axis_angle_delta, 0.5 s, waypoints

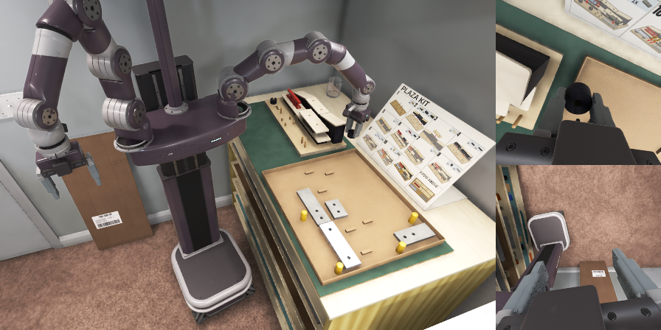R 249 -369 351, 0 0 -100, 0 -100 0, 94. L 219 681 140, 1 0 -100, 100 5 1, 37. Base. Camera 969 -222 919, -67 34 -66, 47 88 -2

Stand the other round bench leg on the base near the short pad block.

right position: 0.0 0.0 0.0; rotation: 0.87 0.50 -0.02 0.1
left position: -6.4 -1.3 4.3; rotation: -0.85 0.53 0.01 0.5; gripper: 0.0
base: 0.0 0.0 0.0
